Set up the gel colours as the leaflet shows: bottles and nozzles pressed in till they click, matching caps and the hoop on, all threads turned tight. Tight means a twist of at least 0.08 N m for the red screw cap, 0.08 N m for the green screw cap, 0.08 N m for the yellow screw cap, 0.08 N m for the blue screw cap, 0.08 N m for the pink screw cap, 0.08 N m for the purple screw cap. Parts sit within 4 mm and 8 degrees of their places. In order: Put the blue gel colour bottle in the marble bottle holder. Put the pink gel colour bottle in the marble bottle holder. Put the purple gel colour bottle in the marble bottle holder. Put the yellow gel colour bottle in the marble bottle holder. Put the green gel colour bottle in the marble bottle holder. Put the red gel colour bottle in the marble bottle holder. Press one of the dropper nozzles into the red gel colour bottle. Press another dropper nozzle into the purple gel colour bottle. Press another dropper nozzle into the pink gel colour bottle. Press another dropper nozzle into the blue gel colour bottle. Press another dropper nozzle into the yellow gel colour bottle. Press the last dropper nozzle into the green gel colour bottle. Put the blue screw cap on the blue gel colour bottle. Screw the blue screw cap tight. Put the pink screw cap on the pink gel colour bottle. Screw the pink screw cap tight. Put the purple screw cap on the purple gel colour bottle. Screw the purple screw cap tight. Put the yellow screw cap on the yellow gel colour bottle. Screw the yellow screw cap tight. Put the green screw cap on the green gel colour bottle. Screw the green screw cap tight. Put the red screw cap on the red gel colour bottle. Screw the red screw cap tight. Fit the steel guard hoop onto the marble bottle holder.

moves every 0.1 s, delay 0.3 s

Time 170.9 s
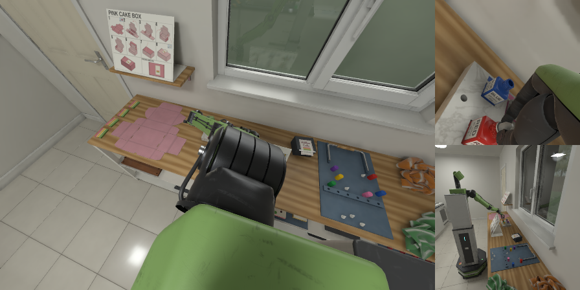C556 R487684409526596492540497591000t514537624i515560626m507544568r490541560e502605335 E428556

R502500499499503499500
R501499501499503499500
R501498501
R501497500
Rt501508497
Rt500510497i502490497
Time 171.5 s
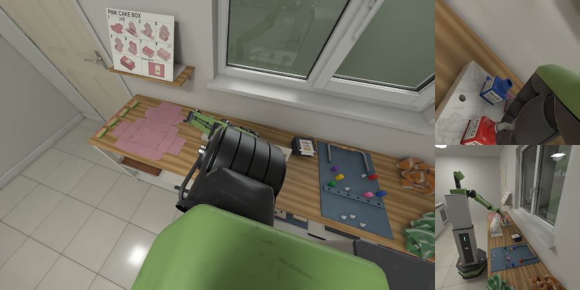C556 R488683408527596490543497590000t515536624i516559626m507544568r490541560e502604334 E428556

Rt500511496i502489497m500500499
Rt500513496i502489496r500500499
R500498500t500514495i502487495m500501498
Rt500511497i501490497
R500499500t500504499i500497499m500499500
Rt500499500i500501500m500499501r500500501
R500500500t500498500i500503500
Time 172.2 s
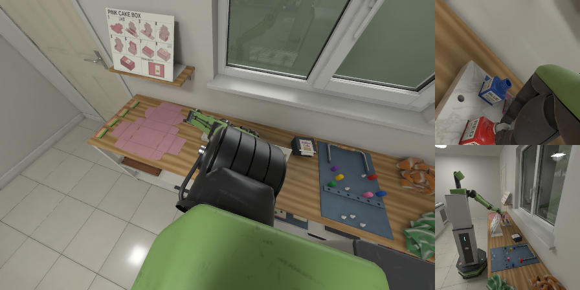C556 R488683408527596490543497590000t516536624i516558626m507544566r490541559e502604334 E428556

R500499500500500500500t500497500i500504500
R499491500500503499500t500496500i500505500
R502481501501506497500m500500502r500500501
R514474506504507495500t500494500i499506500m500499503r500499503
R529472512507506493500m500499504r500499504
R545474517510504492500r500499504
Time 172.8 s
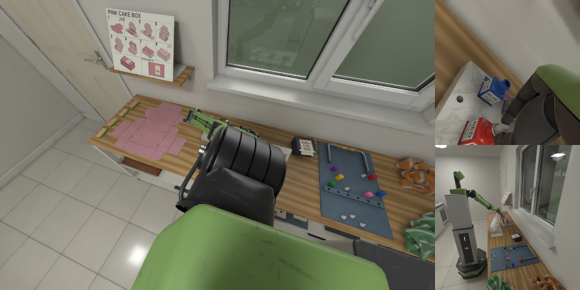C556 R488680409527596490545497589007t515531625i516563626m507543567r490541560e502603335 E428556

R554478518511502491500m500500502
R560483516511500490500m499500502
R561485513511499490500r500500501
R562488509510498490500m500501502
R563490505509497490500
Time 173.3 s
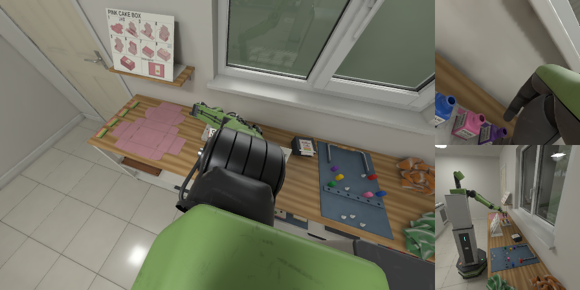C556 R508668416540592501550477583014t515526625i515568626m507542572r490540565e518599338 E428556

R565494501508497491500m500501501
R566496497506497492500
R565499493505497493500
R564500490503498494500
R564501487501498495500
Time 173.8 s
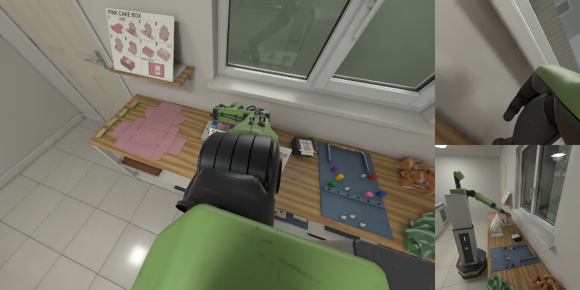C556 R541663420554582518541456580014t515526625i515568626m506543574r490540566e538590337 E428556

R564502485500498496500
R563503482499499498500
R563504480498500499500
R561504477497500500500
R560504475495500501500
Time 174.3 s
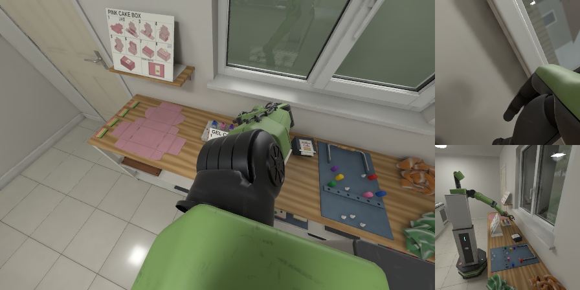C556 R575663413561576523533450580014t515526625i515568626m506543574r490540566e552583333 E428556

R558504473495501502500
R555505472494502503500
R545504474495502504500
R534504479496502504500
R518502488497501502500
